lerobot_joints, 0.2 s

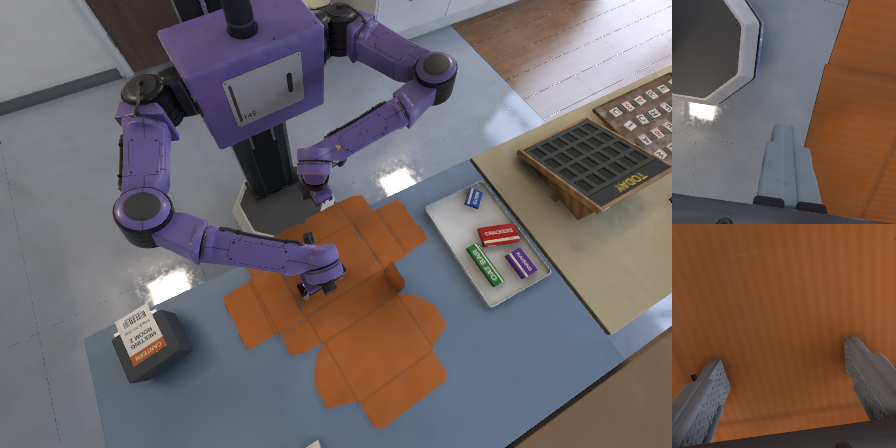R joints 95 26 72 80 -56 -90 80, 563 -108 15, 1 0 -100, 1 100 0, 94. L joints 97 22 76 117 -62 -92 30, 353 0 29, 0 0 -100, 100 -1 0, 0. Torso joints 670. Base. Camera 703 -188 835, -30 23 -93, 53 85 4
{"right_j1.pos": 95.1, "right_j2.pos": 26.0, "right_j3.pos": 72.3, "right_j4.pos": 79.9, "right_j5.pos": -56.1, "right_j6.pos": -90.1, "right_j7.pos": 79.5, "right_grip.pos": 100, "left_j1.pos": 97.4, "left_j2.pos": 21.5, "left_j3.pos": 75.6, "left_j4.pos": 116.5, "left_j5.pos": -61.8, "left_j6.pos": -91.5, "left_j7.pos": 30.5, "left_grip.pos": 0, "t1.pos": 669.9, "forward.pos": 0.0, "left.pos": 0.0, "turn_left.pos": 0.0}

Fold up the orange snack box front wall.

{"right_j1.pos": 93.8, "right_j2.pos": 25.6, "right_j3.pos": 72.0, "right_j4.pos": 79.2, "right_j5.pos": -56.9, "right_j6.pos": -89.1, "right_j7.pos": 78.8, "right_grip.pos": 100, "left_j1.pos": 96.7, "left_j2.pos": 21.3, "left_j3.pos": 75.3, "left_j4.pos": 115.5, "left_j5.pos": -62.3, "left_j6.pos": -91.2, "left_j7.pos": 29.7, "left_grip.pos": 0, "t1.pos": 669.0, "forward.pos": -0.1, "left.pos": 0.0, "turn_left.pos": 0.0}
